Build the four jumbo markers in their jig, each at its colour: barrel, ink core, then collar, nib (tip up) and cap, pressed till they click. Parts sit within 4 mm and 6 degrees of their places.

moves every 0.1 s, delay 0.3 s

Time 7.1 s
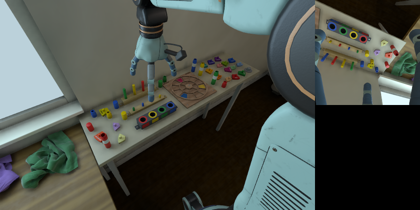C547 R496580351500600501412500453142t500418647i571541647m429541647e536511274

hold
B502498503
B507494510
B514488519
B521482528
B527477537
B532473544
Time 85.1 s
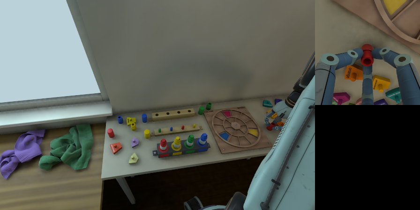C547 R642657360500600500485500599016t500483647i514508647m487508647e589543314

R473463494i480488487m520489487
R462465492
R456472490
R451477488
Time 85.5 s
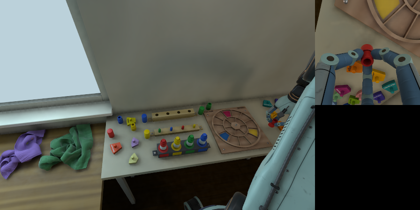C547 R637646359501600500485500599015t500484646i513508646m487507646e585538311

R450481488
R449485488
R448487488
R448489488
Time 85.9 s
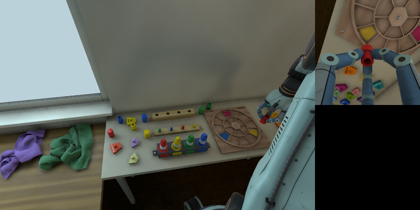C547 R618634355501600500485500599015t500484646i513508646m487507646e570525303

R448491488
R447492488
R447493488
R446494488
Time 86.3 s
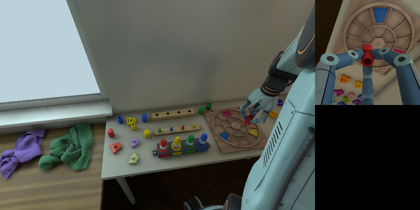C547 R595629350501600500485500599015t500484646i513508646m487507646e555516292

R447495488
R448496488
R447497488
R445498488
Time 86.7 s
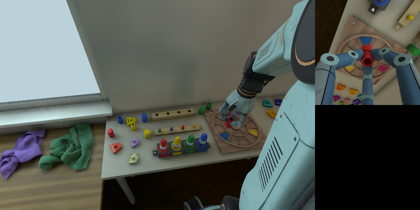C547 R571626344501600500485500599015t500484646i513508646m487507646e545512281

R447499488
R447499488
R446500488
R445501488
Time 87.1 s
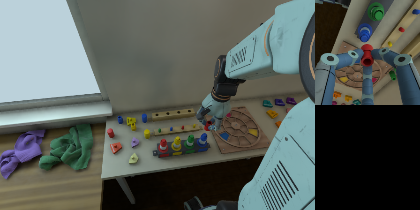C547 R548624339501600500485500599015t500484646i513508646m487507646e540509271

R447503489
R450505489499500500500
R455506490
R467508493500500501500
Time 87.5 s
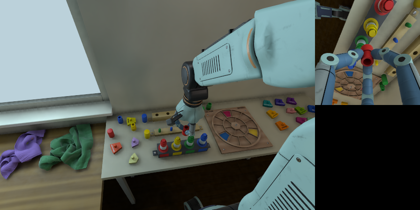C547 R524625333501600500485500599015t500484646i513508646m487507646e540509266

R478509496
R490506499
R497502500
hold
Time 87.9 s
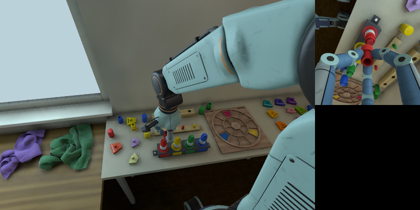C547 R507628329501600500485500599015t500484646i513508646m487507646e538509270

hold
hold
R500502500502500501500
R500505500503500501500
R500505500
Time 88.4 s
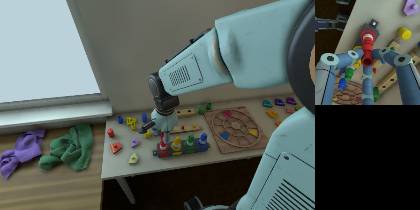C547 R506629329501600500485500599015t500484646i513508646m487507646e537510271

R500506500501500500500
R500506500m519488488
R500506500
R500505500
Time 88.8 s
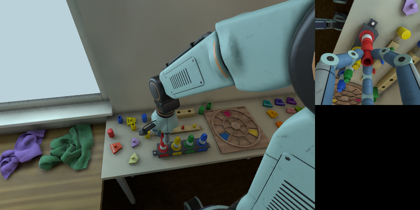C547 R506630329500600502485498599015t500484646i513508646m487507646e537510271

R500505500
R500506500
R500506500
R500505500
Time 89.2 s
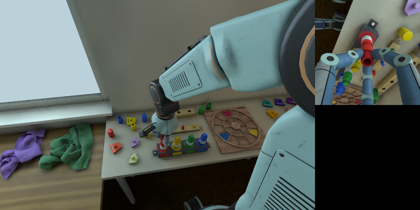C547 R506633329500600503485497599015t500484646i513508646m487507646e537510273

R500506500
R500508500
R500510500
R500500500m520488487
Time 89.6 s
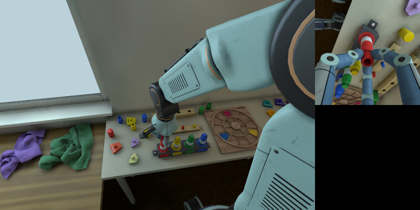C547 R506635329500600503485497599014t500484646i513508646m487507646e536510274

hold
hold
hold
hold
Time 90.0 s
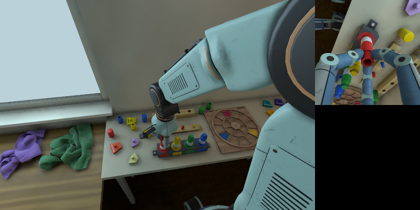C547 R506635329500600503485497599015t500484646i513508646m487507646e536510274

hold
R500500499t500509496i488493494m512493494
R500499499t500501500i499499500m501499500
R500498500t500498500i502501500m498501500
R500496500t500496499i503502499m497502499
R500489500t500492499i507504499m493505499
